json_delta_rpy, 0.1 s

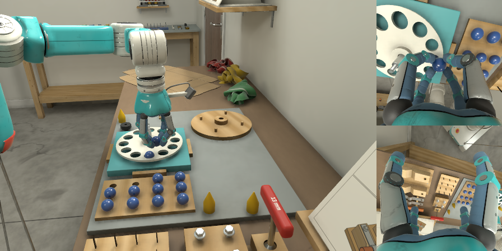R 404 -110 321, 0 0 -100, 0 100 0, 126, tips 0 -73 123, 72 0 123, 0 72 123, -72 0 123. L 418 325 91, 0 0 -100, 100 -9 0, 22, tips 0 18 123, 18 0 123, 0 -18 123, -18 0 123. Base. Camera 732 -188 425, -37 82 -45, 92 40 -2

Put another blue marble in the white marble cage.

{"left": {"position": {"x": 0.4, "y": 4.4, "z": -10.5}, "rotation": {"roll": -0.1, "pitch": 0.0, "yaw": 1.3}, "grip": 0.06}}
